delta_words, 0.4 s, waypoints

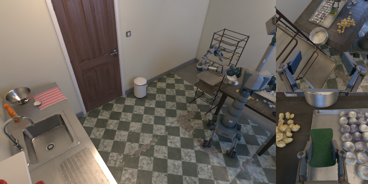R 1675 1453 1731, -52 58 63, 77 -1 64, 45. L 1134 1095 1948, 75 66 -5, -31 29 -90, 96. Base. Camera 2256, 0 66 75, 100 0 0

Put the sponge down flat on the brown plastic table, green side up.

R left 32 up 33 near 74 tipaway 0 close 2 L left 1 B500500500
